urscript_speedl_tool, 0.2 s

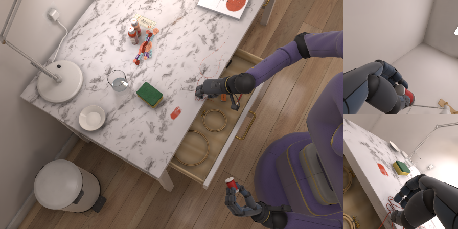R 52 1192 507, -18 98 13, -96 -20 19, 16, tips 17 24 106, 26 56 107, 7 56 107. L 117 998 116, -46 -38 80, 71 38 59, 9, tips 17 -26 105, 26 -51 106, 7 -51 106. Camera 1976, -7 94 34, 100 7 0

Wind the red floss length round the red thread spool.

speedl(in_tool([0.010, -0.020, -0.008, -0.06, -0.03, -0.64]), a=5) # right
rq_move(202) # right
set_thumb([0.000, 0.000, 0.000]) # right
set_index([0.000, 0.000, 0.000]) # right
set_middle([0.000, 0.000, 0.000]) # right
speedl(in_tool([0.000, 0.000, 0.000, 0.00, 0.00, 0.00]), a=5) # left
rq_move(255) # left
set_thumb([-0.006, -0.004, 0.000]) # left
set_index([0.000, 0.000, 0.000]) # left
set_middle([0.000, -0.001, 0.005]) # left
